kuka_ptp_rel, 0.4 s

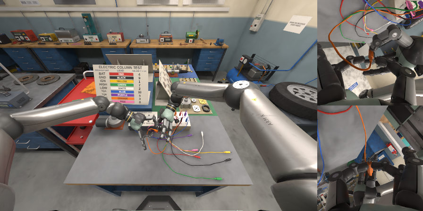R joints 90 12 -116 65 -67 71 -54, 460 6 163, -70 50 -51, -71 -49 50, 4, tips 0 -12 128, 23 78 145, 0 9 130, -23 79 145. L joints 77 50 -93 107 -38 29 -76, 461 19 180, -18 -82 -54, 71 -49 51, 22, tips 0 21 129, 23 -102 129, 0 -19 130, -23 -103 129. Torso joints 860. Base. Head 0 44. Camera 139 1 690, 72 0 -70, 0 -100 0

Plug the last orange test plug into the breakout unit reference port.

R: GRIP(0.0)
L: PTP_REL {A1 0.00, A2 -0.18, A3 -0.01, A4 -0.28, A5 -0.02, A6 0.08, A7 -0.07}
L: GRIP(9.2)
L: SET_thumb({thumb_x 0.0, thumb_y -4.8, thumb_z 0.0})
L: SET_middle({middle_x 0.0, middle_y 6.6, middle_z 0.0})
